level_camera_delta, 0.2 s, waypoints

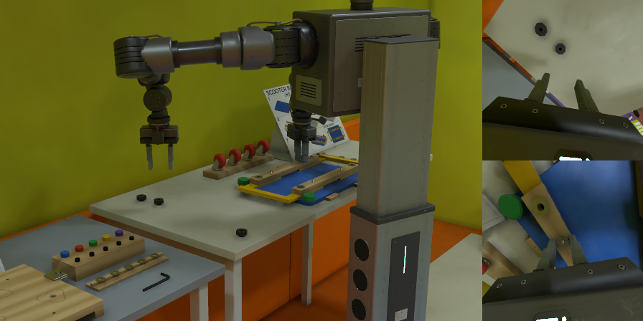R 216 673 2382, 0 100 0, 58 0 -81, 27. L -248 586 1996, 0 100 0, 100 0 -1, 49. Base. Camera 727, 0 28 96, 100 0 0

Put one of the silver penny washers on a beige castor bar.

R500500500500500500515 L500500500 B500500500
